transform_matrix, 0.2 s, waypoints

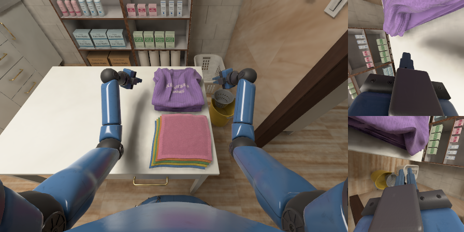R 760 -245 896, 66 35 -66, 58 31 75, 10. L 761 202 896, 66 -35 -66, -58 31 -75, 0. Base. Head 0 55. Camera 102 0 1472, 57 0 -82, 0 -100 0
right matrix: -0.472 0.582 0.663 0.760 0.882 0.312 0.354 -0.245 0.000 0.751 -0.660 0.896; gripper: 0.010
left matrix: -0.472 -0.581 0.663 0.761 -0.881 0.313 -0.354 0.202 -0.002 -0.751 -0.660 0.896; gripper: 0.000
base: 0.000 0.000 0.000
head: -0.002 0.960

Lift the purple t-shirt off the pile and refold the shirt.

right matrix: -0.480 0.515 0.710 0.775 0.877 0.284 0.387 -0.244 -0.002 0.809 -0.588 0.887; gripper: 0.022
left matrix: -0.480 -0.515 0.710 0.779 -0.877 0.279 -0.391 0.199 0.004 -0.810 -0.586 0.887; gripper: 0.020
base: 0.000 0.000 0.001
